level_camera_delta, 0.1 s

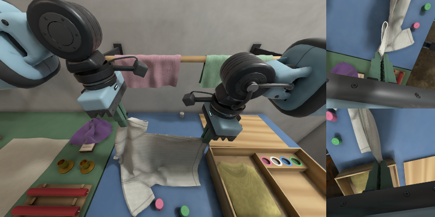R 135 284 213, -7 100 7, 2 -7 100, 3. L -111 215 218, 13 99 7, -1 7 -100, 4. Base. Head 0 38. Camera 480, 0 61 79, 100 0 0

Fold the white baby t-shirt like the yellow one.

R501516516507500499497 L500516516507500502497 B500500500 E500500
